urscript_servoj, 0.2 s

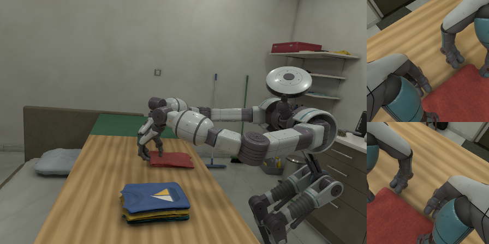R joints 115 26 -65 69 75 -83 30, 917 -67 64, -37 14 -92, 91 24 -33, 44, tips 22 25 153, 30 90 154, 6 90 154. L joints 120 27 -75 69 82 -78 32, 914 59 62, -38 -13 -92, -91 25 34, 45, tips 22 -26 153, 30 -91 154, 6 -91 154. Torso joints 274. Base. Camera 1059 1317 551, -21 -95 -22, -97 19 11
servoj([2.0031, 0.4469, -1.1406, 1.2007, 1.3105, -1.4481, 0.5307]) # right
rq_move(160) # right
set_thumb([0.022, 0.025, 0.153]) # right
set_index([0.030, 0.090, 0.154]) # right
set_middle([0.006, 0.090, 0.154]) # right
servoj([2.0911, 0.4661, -1.3146, 1.2019, 1.4354, -1.3615, 0.5530]) # left
rq_move(159) # left
set_thumb([0.022, -0.026, 0.153]) # left
set_index([0.030, -0.091, 0.154]) # left
set_middle([0.006, -0.091, 0.154]) # left
set_torso([0.274])
set_base([0.000, 0.000, 0.0000])

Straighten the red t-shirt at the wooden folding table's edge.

servoj([2.0141, 0.4621, -1.1523, 1.2327, 1.3003, -1.4276, 0.5452]) # right
set_thumb([0.021, 0.026, 0.153]) # right
servoj([2.0994, 0.4784, -1.3140, 1.2326, 1.4138, -1.3513, 0.5676]) # left
set_thumb([0.021, -0.025, 0.154]) # left
set_torso([0.275])
set_base([0.000, 0.000, 0.0001])
